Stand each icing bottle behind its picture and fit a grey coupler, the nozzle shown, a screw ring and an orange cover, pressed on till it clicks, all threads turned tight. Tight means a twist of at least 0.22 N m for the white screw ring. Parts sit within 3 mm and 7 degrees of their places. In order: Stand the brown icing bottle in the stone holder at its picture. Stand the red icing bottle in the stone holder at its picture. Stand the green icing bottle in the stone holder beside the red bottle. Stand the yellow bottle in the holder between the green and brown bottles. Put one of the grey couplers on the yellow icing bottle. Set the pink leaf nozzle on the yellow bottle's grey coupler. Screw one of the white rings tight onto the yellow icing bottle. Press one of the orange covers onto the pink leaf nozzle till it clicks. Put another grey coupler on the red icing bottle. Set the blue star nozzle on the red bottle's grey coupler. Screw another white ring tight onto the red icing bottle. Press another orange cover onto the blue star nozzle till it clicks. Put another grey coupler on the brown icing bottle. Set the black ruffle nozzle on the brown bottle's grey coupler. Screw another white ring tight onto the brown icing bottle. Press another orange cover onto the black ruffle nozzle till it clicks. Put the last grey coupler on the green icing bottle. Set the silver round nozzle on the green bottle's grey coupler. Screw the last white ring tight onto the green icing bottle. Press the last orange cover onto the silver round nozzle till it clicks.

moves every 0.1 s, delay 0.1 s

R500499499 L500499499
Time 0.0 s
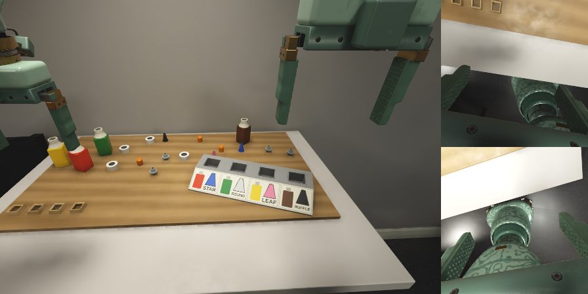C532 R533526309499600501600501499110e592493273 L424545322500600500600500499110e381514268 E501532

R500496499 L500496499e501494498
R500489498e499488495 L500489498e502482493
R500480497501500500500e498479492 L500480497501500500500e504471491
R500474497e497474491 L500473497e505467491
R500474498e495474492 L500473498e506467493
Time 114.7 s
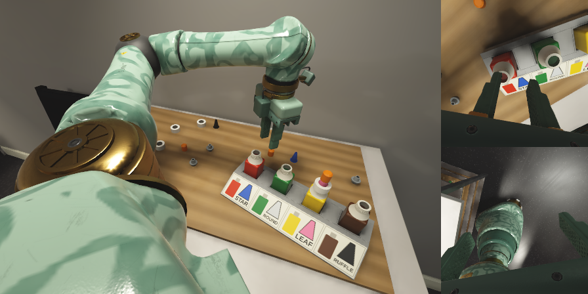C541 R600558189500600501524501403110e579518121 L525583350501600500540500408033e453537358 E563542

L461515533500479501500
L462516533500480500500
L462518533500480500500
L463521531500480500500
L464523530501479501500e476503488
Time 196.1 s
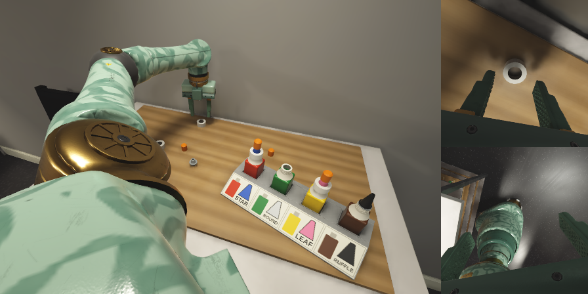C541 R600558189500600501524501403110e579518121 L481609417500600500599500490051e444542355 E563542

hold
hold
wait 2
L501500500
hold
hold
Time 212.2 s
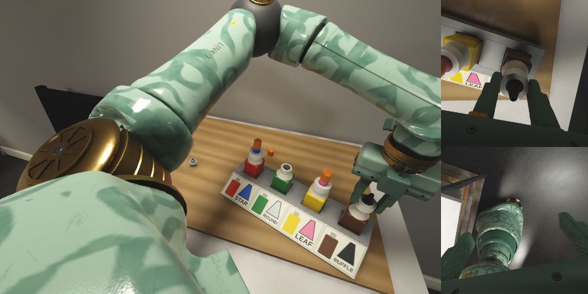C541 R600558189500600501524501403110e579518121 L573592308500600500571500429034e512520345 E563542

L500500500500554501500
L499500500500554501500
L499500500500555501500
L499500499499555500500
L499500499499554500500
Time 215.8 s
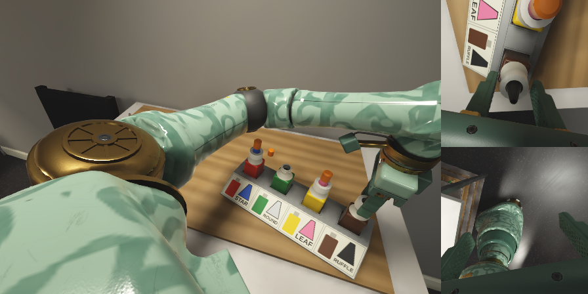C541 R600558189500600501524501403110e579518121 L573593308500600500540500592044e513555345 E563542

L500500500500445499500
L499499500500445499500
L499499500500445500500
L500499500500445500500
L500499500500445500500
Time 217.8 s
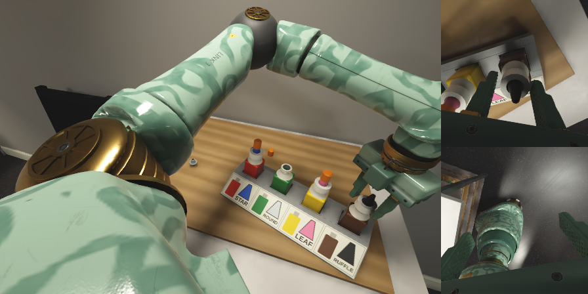C541 R600558189500600501524501403110e579518121 L573593308500600500553500415044e512522345 E563542

L500499500500445500500
L500499500500445500500
L499499499500448500500
L499500499500468499500
L500500500500489499500
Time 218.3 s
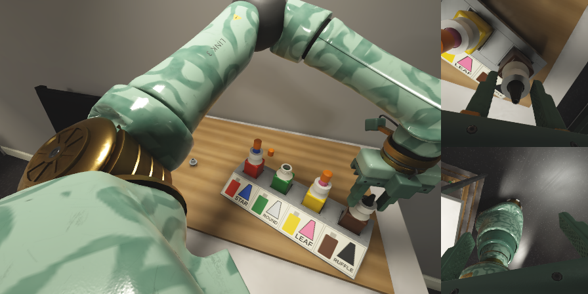C541 R600558189500600501524501403110e579518121 L573592308500600500600500496044e513514342 E563542

hold
hold
L499499500500500500483
hold
hold
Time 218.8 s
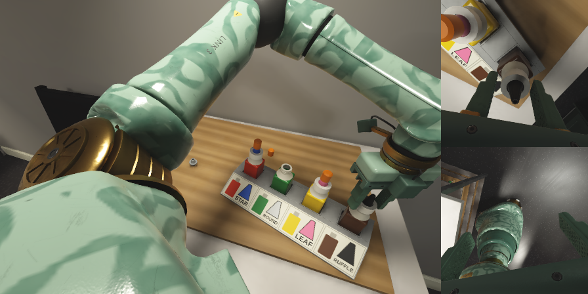C541 R600558189500600501524501403110e579518121 L573593308500600500600500501034e513514342 E563542

hold
L500500500500501500492
hold
hold
L499500500500523500500
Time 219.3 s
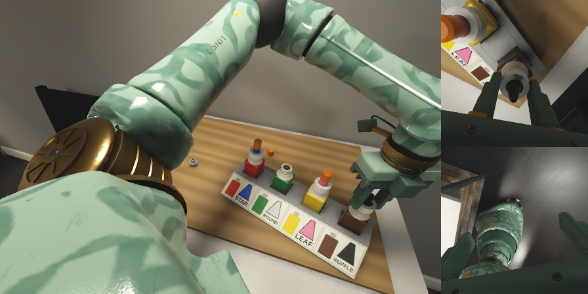C541 R600558189500600501524501403110e579518121 L573593308500600500600500500034e513514342 E563542

L499500500500546500500
L499500500500554500500
L499500499500555500500
L499500499500555501500
L500500500500556501500
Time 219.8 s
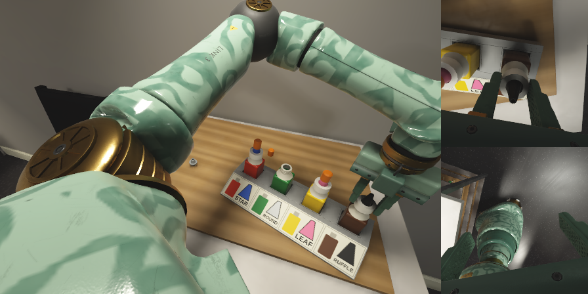C541 R600558189500600501524501403110e579518121 L573593308500600500558500419034e512523346 E563542

L500500500500556501500
L499500500500555500500
L499500500500555500500
L499500500500556501500
L499500499500555501500
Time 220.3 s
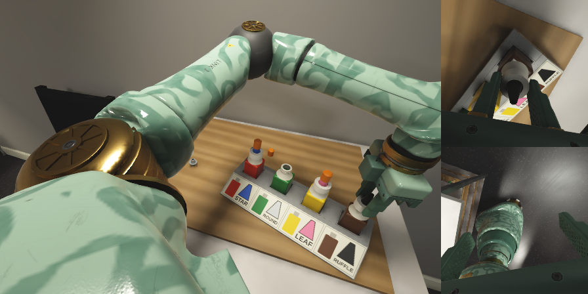C541 R600558189500600501524501403110e579518121 L573593308500600500459500409034e512531347 E563542

L499500499500555501500
L499500499499555501500
L499500499499556501500
L499500499499555501500
L499500500500555501500
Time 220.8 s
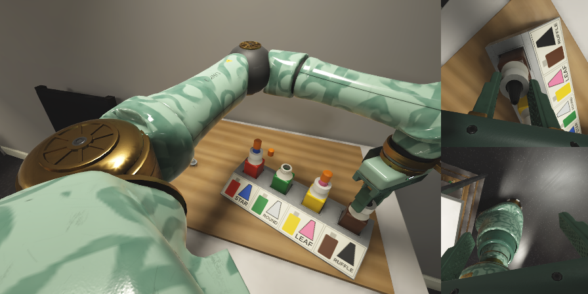C541 R600558189500600501524501403110e579518121 L573593308500600500401501488034e512539348 E563542

L499500500500555501500
L499500500500556501500
L499500500500555501500
L499500500500555501500
L499500500500556501500
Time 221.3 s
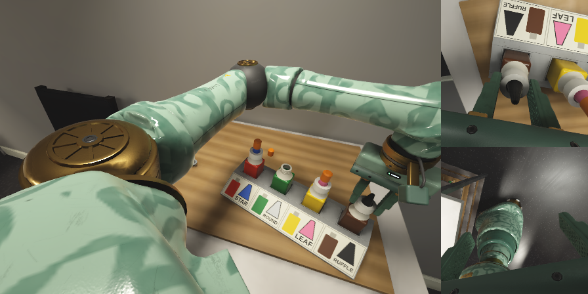C541 R600558189500600501524501403110e579518121 L573593308501600499439501579034e512547347 E563542

L499500500501556501500e502518496
L499500500501556501500
L499500500501555501500
L499500500500555500500
L499500500500555500500
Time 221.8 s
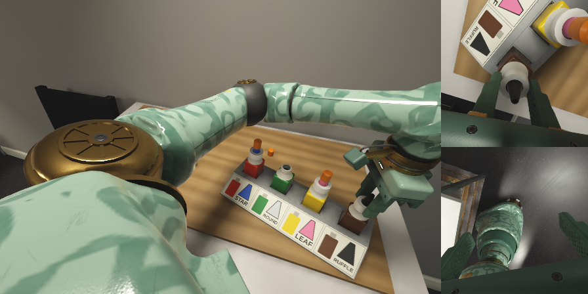C541 R600558189500600501524501403110e579518121 L573593308500600500537500593034e513556345 E563542

L500500500500555500500e502518493
L500500500500551501500
L500500500501532500500
L500500500500512500500
hold
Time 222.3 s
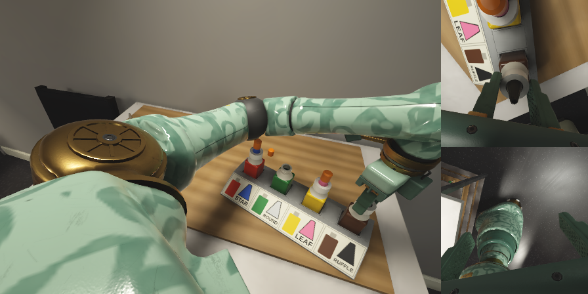C541 R600558189500600501524501403110e579518121 L573593308500600500588500547034e514562343 E563542

hold
L499499500501500499510
hold
hold
hold
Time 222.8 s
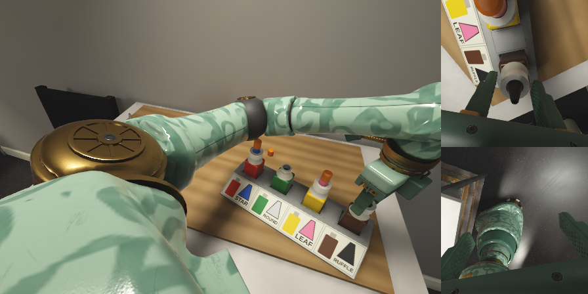C541 R600558189500600501524501403110e579518121 L573593308500600500589499547044e514562343 E563542

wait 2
L500500500500477500500
L499500500500454500500
L499499500500445500500e498485506
L500499499500444499500
L500499500500444499500
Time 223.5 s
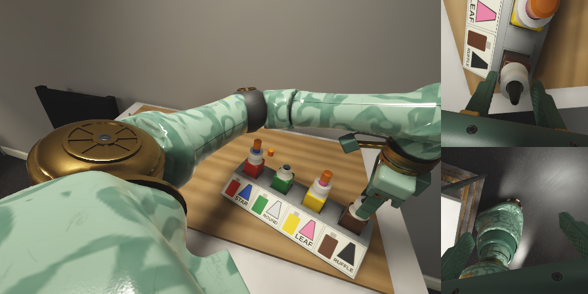C541 R600558189500600501524501403110e579518121 L573593308500600500543500590044e513556345 E563542

L499499500500445499500
L499500500500445499500
L500500500500445500500
L500499500500445500500
L499499500500444499500e499487502
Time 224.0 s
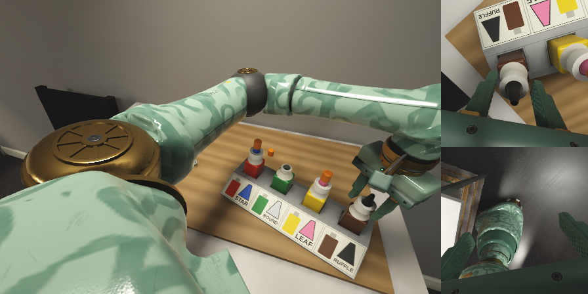C541 R600558189500600501524501403110e579518121 L573593308500600500444500583044e512546347 E563542

L499499500500444499500
L499499500500445500500
L500499500500445500500
L500500499500444499500
L499500499500445499500
